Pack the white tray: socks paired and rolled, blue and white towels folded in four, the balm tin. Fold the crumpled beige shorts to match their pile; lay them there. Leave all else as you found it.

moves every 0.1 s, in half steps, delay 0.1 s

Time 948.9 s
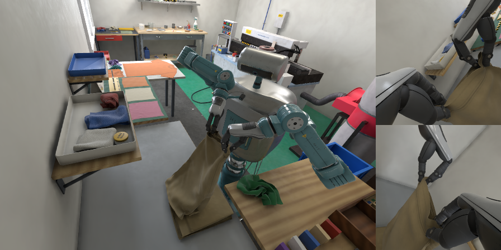C537 R533614396490597479458477412000t521540624i522556626m503550623e504569487 L542608363475597503596526489000t516466625i521450625m505451626e631614346

R513494501 L513494501
R513494501502500499500 L513494501501502497500
R513494501 L513494501
R513494501503500501500 L510492501501500497500
R510496501e512488497 L510494501
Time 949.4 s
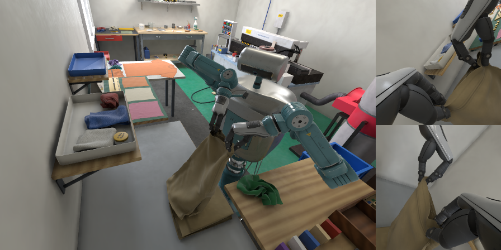C537 R536613396491598480458478412000t521540624i522556626m503550623e506568485 L545607364476597503596524488000t516466625i521450625m505452626e632613346

R510496501502500499500 L510496501
L508496502499500498500
R503498501
hold
hold
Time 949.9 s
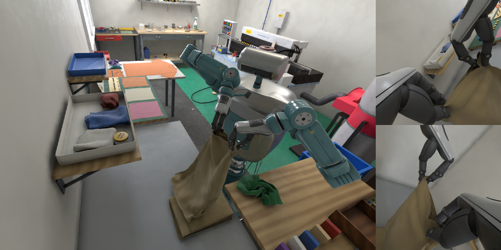C537 R538612396491598481458479412000t521540624i522556626m503550623e507567485 L547606364477597503597523488000t516466625i521450625m505451626e633613346

hold
hold
hold
hold
hold
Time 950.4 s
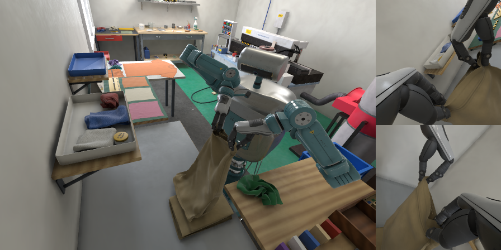C537 R538612396491598481458479412000t521540624i522556626m503550623e507567485 L547606364477597503597523488000t516466625i521450625m505451626e633613346

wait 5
R503500501 L502500499
R507500500502500499500 L507500500
R513500501 L513502501
R516502502 L516504502501500497500
R518506502503500501500 L517506501
R517506501 L517508501
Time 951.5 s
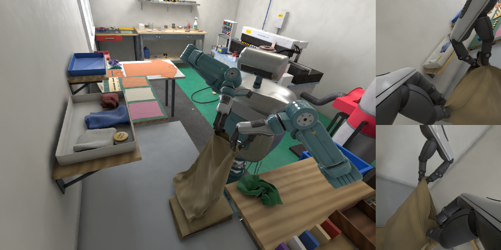C537 R541613396491598482457480412000t521540624i522556626m503550623e509566483 L550607364478598503597522488000t516466625i521450625m505451626e636613346

R519508500502500499500 L519510500499500498500
R519510500 L519512500501500497500
R517512501502502499500 L519514500501500497500
R520518501 L522520500501500497500
R522522500502500499500 L524526501499500496500
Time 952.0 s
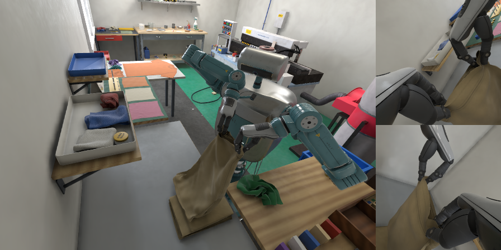C537 R545615396492598483457481412000t521540624i522556626m503550623e510566481 L554610364480598503597520488000t516466625i521450625m505452626e640615346

R521524498503500498500 L524530501
R519526500 L523532499501500497500
R519528500502502499500 L522532500501500497500
R519530500 L522534500499500496500
R516530499502502499500 L522534500
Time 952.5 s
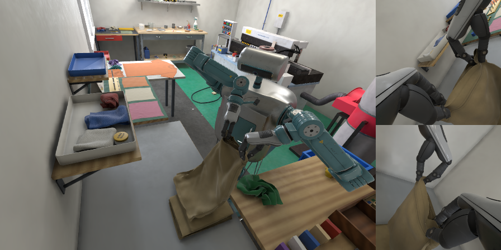C537 R551623396493599485456483412000t521540624i522556626m503550623e513567475 L561619364482598502598518489000t516466625i521450625m505452626e650618348

R516528499e513502484 L519532500501500497500
R516524499 L516530499
R513524498502502499500 L516528499
R512524499 L516528499499500498500
R511524498 L516530499
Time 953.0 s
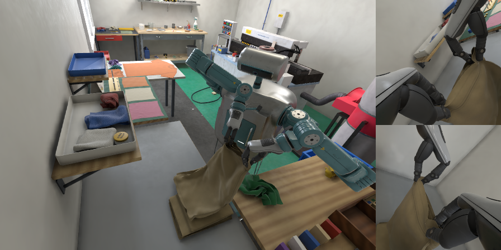C537 R555630396493599486454485412000t521540624i522556626m503550623e516569471 L566627364484599502598516489000t516466625i521450625m505452626e659620350

R512524499502502499500 L513530498
R512524499 L513528498
R511524498500502500500 L513528498501498497500
R509524496501502502500e506516479 L513530498
R508524497503504501500e500524478 L512530499
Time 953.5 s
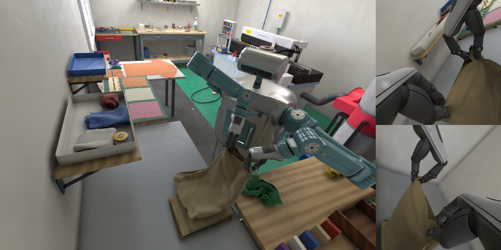C537 R558637395493599487453485413000t521540624i522556626m503550623e518572467 L569635364485599502598515489000t516466625i521450625m505452626e666620353

R508524497e498526479 L511530498
R508524497500502500500e498528479 L511528498
R506524498500502500500e498524482 L509526499
R504514499e498516489 L504516499
Re501504497
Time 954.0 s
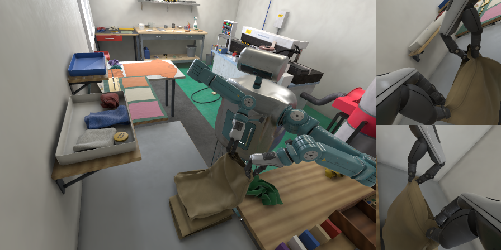C537 R560643395493599488451486414000t521540624i522556626m503550623e517578462 L572643363486599502598515490000t516466625i521450625m505452626e671618355

R500500500
hold
hold
hold
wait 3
R483502492500504500500e486516500 L486502493
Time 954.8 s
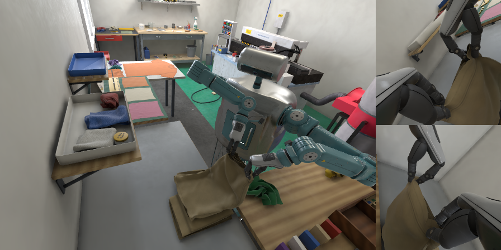C537 R560643395493599488451486414000t521540624i522556626m503550623e517578462 L572643363486599502598515490000t516466625i521450625m505452626e671619355

R466504484498506501500e473534499 L468506485
R455508479498508501500e468542499 L456508481501500502500
R456510481498508501500e473542499 L456510481
R457514483498508501500e475536502 L459512482499498503500
R456516481497506502500e482522505 L459514482
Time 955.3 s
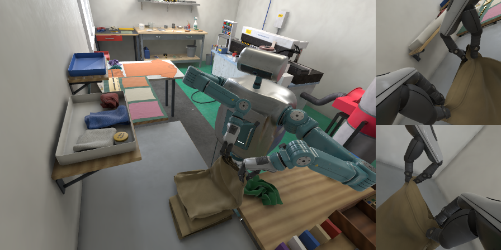C537 R551645391491599487446485417000t521540624i522556626m503550623e510588462 L563645359485599502598515490000t516466625i521450625m505452626e661625351

R456518481497506502500e487512506 L458518480499500503500
R456518481498508501500 L456520481
R455520482498508501500 L456522481501500504500e465516494
R455524482497508502500 L456524481499502506500e469514497
R455530482497510502500 L455530482499502506500
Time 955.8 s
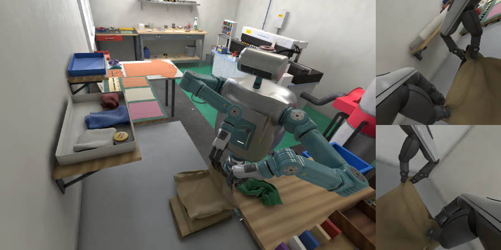C537 R538650385489598486441482421000t521540624i522556626m503550623e507592463 L551650354482598503598518490000t516466625i521450625m505452626e651629349

R452534482497510502500 L452534482501502504500
R452538482497510502500 L453540480501502504500
R455540482497510502500 L455542482499502506500
R457542483497510502500 L457542483499502506500
R458542484497508502500 L459540482501502504500
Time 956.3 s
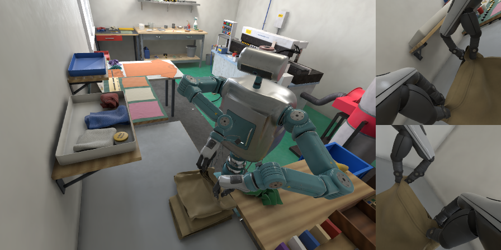C537 R526660380486598485434479428000t521540624i522556626m503550623e505600462 L539660349478597503597522487000t516466625i521450625m505452626e641636350

R458542484498508504500e500526493 L460542483502502506500
R461542485498510504500e503526491 L461542485500502507500
R464544485498510501500e503530491 L464544485500504507500
R467544486498510501500e505532489 L466544484500504507500
R467546486497510502500e504532492 L467546486
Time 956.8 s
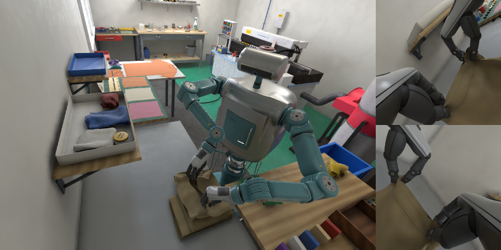C537 R515672376483597484429477434000t520540624i522556626m503550623e506608460 L528672345473596505595528485000t516466625i521450625m505452626e632643352

R470544487497508502500e503542493 L470544487501502504500
R472542490498508501500e503552493 L473544489500504507500
R476540492499510503500e503556498 L476542489500504507500
R480538492499508503500e504556499 L480538492501502504500
R483538492498506501500e506552501 L481536493501502504500
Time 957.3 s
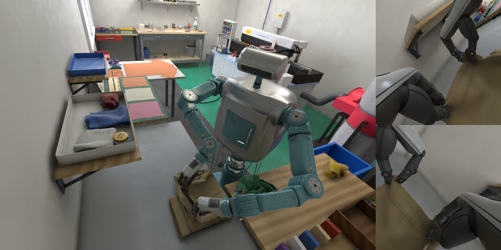C537 R508683373480597485424475440000t520540624i522556626m503550623e507621458 L521683341468595506593533482000t516465625i521450625m505452626e624649355

R484536494498504501500e505550504 L484534494501502504500
R484534494498504501500e507548503 L486532493501502504500
R487532494498504501500e509546503 L487532494499502503500
R489530495498504501500e511542502 L488532496499502503500
R491528497498506501500e513536501 L492530496501502504500
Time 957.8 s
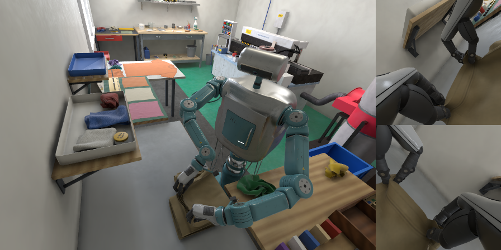C537 R504693371479597485422474444000t520540624i522556626m503550623e509633459 L516692340465593507591536480000t516465625i521450625m505452626e619653359

R493526497499504503500e513530498 L495528496
R497516499499502503500 L496516498
R500506500
hold
L500500500500502500500
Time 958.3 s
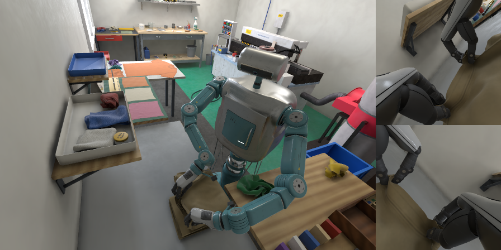C537 R503697371477596485421472446000t520540624i522556626m503550623e511637459 L515697339464593508591537480000t516465625i521450625m505452626e617654360

hold
hold
R498502501500502500500 L500502500
R498506501500506500500e507514500 L500506500
R498510501500508500500e510520501 L500508500
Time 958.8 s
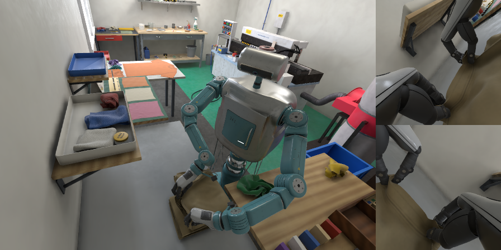C537 R502697371477596485420472447000t520540624i522556626m503550624e511638459 L515697339464593508590537479000t516465625i521450625m505452626e616655360

R497510502500508500500e510520501 L498510501
R497510502500506500500e510516501 L497510499
R497508502500506500500e509514499 L497508499
hold
hold
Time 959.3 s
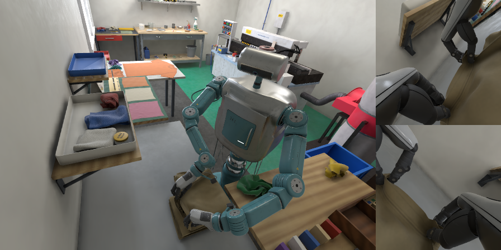C537 R502700371477596486417473452000t520540624i522556626m503551624e514642459 L515700339464593509590537479000t516465625i521450625m505452626e615655361

hold
hold
Rt499525488i498479490m501496497 Lt502469487i498518492m500509494
Rt497507496i499495496m501507500 Lt500488495i500501498m499495498
Rt496487501i500512500m501513501 Lt499508499i500485501m500484499
Rt496481501i501515500m501518502 Lt499514500i499480501m500480501
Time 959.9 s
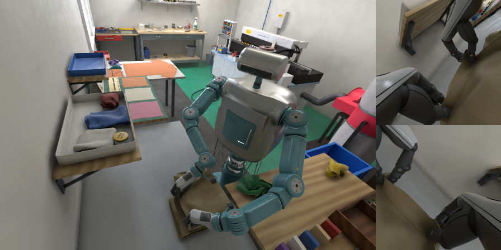C537 R502700371476596487417473452004t518539623i521559625m504558624e514642459 L515700339464593509590537479004t516464624i521446626m504445625e615655361

Rt496479501i501516499m501517501 Lt499517500i499480499m501485499
Rt498489500i500508499m500510500 Lt500509500m500490499
Rt500497500i500502500m500503500 Li500496499
Li501500500
Rt500501500 Lt500499500
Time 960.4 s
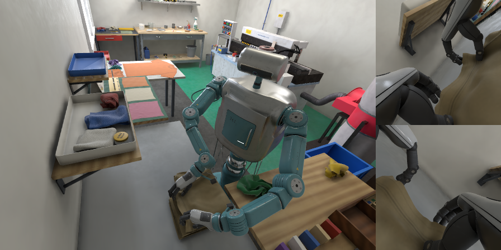C537 R502700371476596487417473452036t515521624i521572625m504573625e514642459 L515700339464593509590537479036t515479624i521427625m504428625e615655361

Ri500499500m500499500 Li500501500
Lt500498500
Lt500495499i500502499m500501500
Lt500491499i500505500m500502500
Li500505500
Lm500502500
Lm500502500
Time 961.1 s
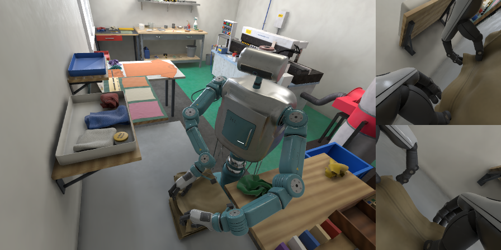C537 R502700371476596487417473452035t515522624i521572625m504572625e514642459 L515700339464593509590537479023t515469623i521433625m504430625e615655361

Lt500501500m500502500
Lt500509501i500495500m500498500
R496498498 L497498499
R493494497e501504502 L493494497m500497501
R492488496e499506503 L491488497
R491486497e498504504 L492484498
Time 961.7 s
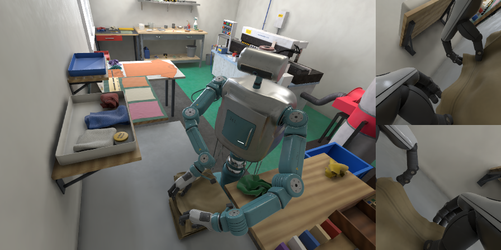C537 R501698371476596486417473452035t515522624i521572625m504572625e514643459 L514698339464593508590537479035t515478624i521428625m504428625e614654361

R492484498e497500502 L494482499
R494480499 L495480496
R497476499 L498478497
R498474501500498500500 L499476498
R498472501500496500500 L501472497
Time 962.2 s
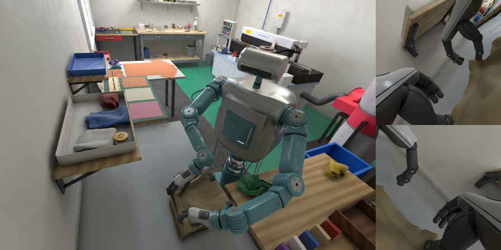C537 R499693371476596486417473451035t515522624i521572625m504572625e512641460 L513693338464593509590537479035t515478624i521428625m504428626e614652360

R498468504 L502466496
R499464506500498500500 L504462495
R499460506500496500500 L501460494
R498468504 L501470494
hold
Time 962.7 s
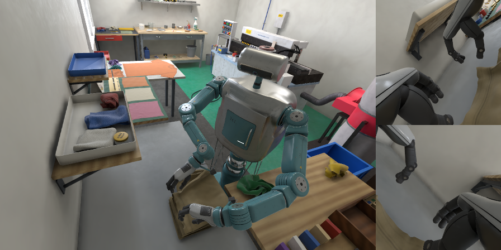C537 R499684372477596486419472449035t515522624i521572625m504572625e509638461 L513684337464593508590537479035t515478624i521428625m504428626e615649358

R500498500
L500500500
hold
hold
R504488517502494499500t500496500i500504500m500504500 L515484504501498497500t500504500i500496500m500497499
R507474536501490497500t500493500i500507500m500507500e463484534 L532466508498498494500t500508500i500493500m500493499e539480479
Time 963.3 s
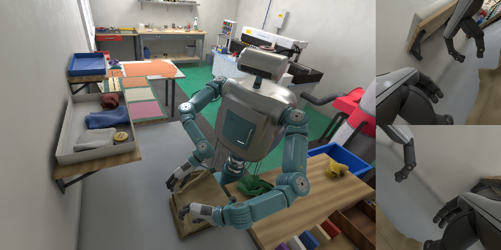C537 R499682373477596486419473447037t515521624i521573625m504573625e506637463 L514682337464593509591537480037t515479624i521427625m504427625e616648357

R506466546502488496500 L538458511496498491500t500507500m500494500e545472477
R505470547504488495500i500504500m500504500 L538460511498498489500e540474481
R505474547504488495500 L538466511501498490500
R505476547502490496500 L538466511499498491500m500499500
R504482550502490496500 L539468512499498491500
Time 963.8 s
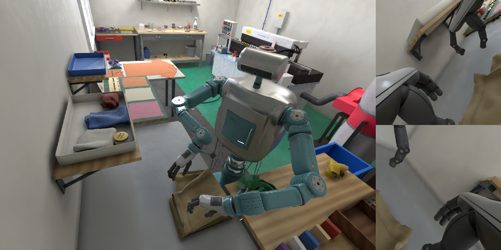C537 R501675385482597485425477439049t515515624i521579625m504579625e496633474 L525672340472596506594528481050t515486624i521421625m504421625e628642352

R503490551505488497500 L539470512499498491500
R503496551505486497500 L539472512499498491500
R504498553503484498500 L541474511499498491500
R503500555503482498500 L542476513499498491500
R501500557503482498500e476492561 L542476513499498491500
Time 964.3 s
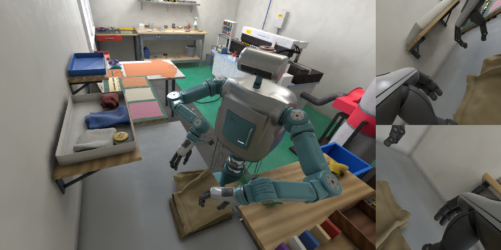C537 R502673398486598486432480429049t515515624i521579625m504579625e490633485 L535665343479598504596521483050t515486624i521421625m504420625e635638350

R500502558503484498500e478490565 L542476513499498491500
R500500558502484499500e482490567 L542478513499498491500
R501500559502482499500 L542480513499498491500
R501502559503482498500 L543482515499498491500
R499502560503482498500 L543482515499498491500
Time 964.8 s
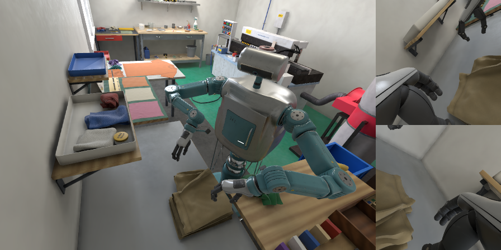C537 R502673415489598485446482418049t515515624i521579625m504579625e484630507 L548659347487599502598513485050t515486624i521421625m504420625e646632349

R499500563503482498500 L545484513501498490500
R498498566503482498500 L546484515501498490500
R498500566502484496500 L542486516499498491500
R496500567501484497500 L525492510
R496500567502482499500
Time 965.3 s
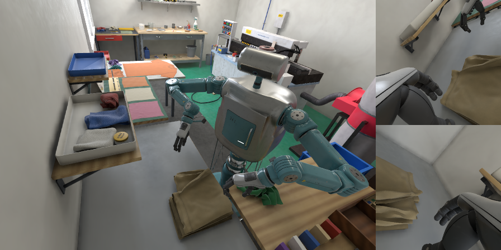C537 R502673433493599486459484410049t515515624i521579625m504579625e485627529 L559655350494600500599506487050t515486624i521421625m504420625e653628349

R496500570503482498500
R496500567503484498500 L500502500
R497500543502490499500
hold
hold
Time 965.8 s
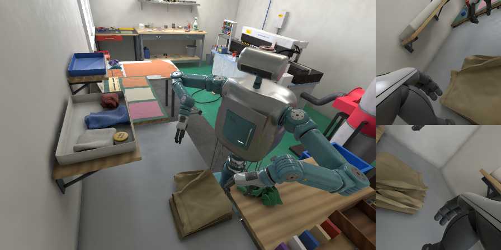C537 R501673446496599486470486406049t515515624i521579625m504579625e490623546 L559656351495600501599505487050t515486624i521421625m504420625e654628350

hold
hold
hold
hold
hold
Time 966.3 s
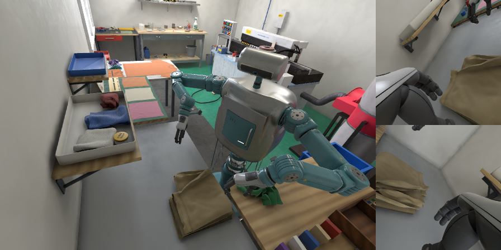C537 R501673446496599487469486406049t515515624i521579625m504579625e490623546 L559656350495600501599505487050t515486624i521421625m504420625e654628350

hold
hold
hold
hold
hold
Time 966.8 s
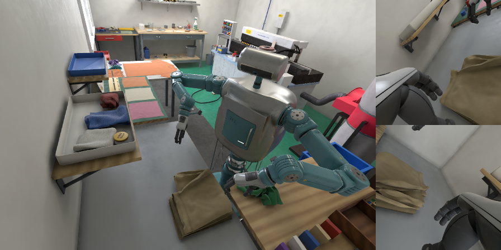C537 R501673446496599487469486406049t515515624i521579625m504579625e490623546 L559656350495600501599505487050t515486624i521421625m504420625e654628350

done
